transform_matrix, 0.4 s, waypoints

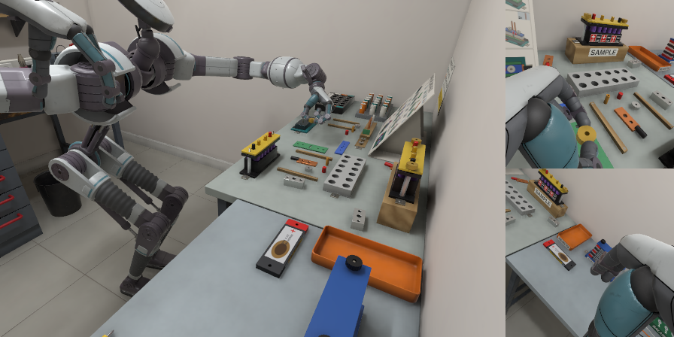R 340 -542 1162, 1 0 -100, 100 1 1, 119, tips 21 -14 152, 30 130 154, 6 130 155. L 753 169 891, -38 -59 -71, -85 53 1, 9, tips 24 -36 133, 26 -76 135, 9 -55 79. Base. Camera 733 -971 1296, -16 86 -49, 98 20 2
right matrix: -0.011 1.000 0.009 0.340 1.000 0.011 0.002 -0.542 0.002 0.009 -1.000 1.162; gripper: 0.119; thumb: 0.021 -0.014 0.152; index: 0.030 0.130 0.154; middle: 0.006 0.130 0.155
left matrix: -0.369 -0.850 -0.375 0.753 -0.610 0.526 -0.592 0.169 0.701 0.010 -0.713 0.891; gripper: 0.009; thumb: 0.024 -0.036 0.133; index: 0.026 -0.076 0.135; middle: 0.009 -0.055 0.079
base: 0.000 0.000 0.000

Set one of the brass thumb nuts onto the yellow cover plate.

left matrix: -0.319 -0.883 -0.344 0.637 -0.633 0.469 -0.616 0.060 0.705 0.021 -0.708 0.914; gripper: 0.000; thumb: 0.024 -0.043 0.130; index: 0.028 -0.069 0.132; middle: 0.009 -0.054 0.080
